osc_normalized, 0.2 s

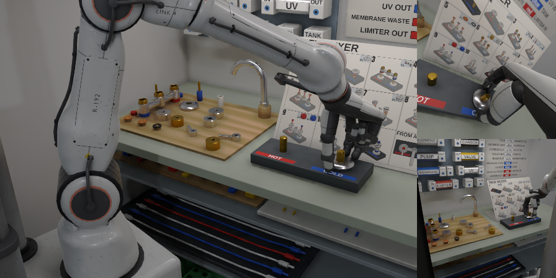R 605 -199 54, 1 0 -100, 100 0 1, 66, tips 21 18 177, 34 106 178, 9 105 178, -14 59 80, -31 59 72. Base. Camera -274 -738 587, 59 68 -43, 74 -67 -4

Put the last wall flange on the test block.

[-0.013, 0.072, 0.080, 0.002, 0.001, -0.015, -0.07, 0.000, 0.008, 0.000, 0.000, 0.015, 0.000, 0.000, 0.025, 0.000, 0.000, -0.013, 0.040, 0.006, -0.014, 0.033, 0.000, 0.000, 0.000]
